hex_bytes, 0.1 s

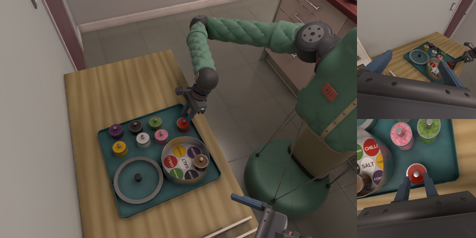R 28 864 619, -35 93 -15, -39 0 92, 32. L 107 609 139, -82 33 46, 50 3 87, 110. Camera 950, 0 82 57, 100 1 0

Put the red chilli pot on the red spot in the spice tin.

8017FF861800800800B68800800801800800800000
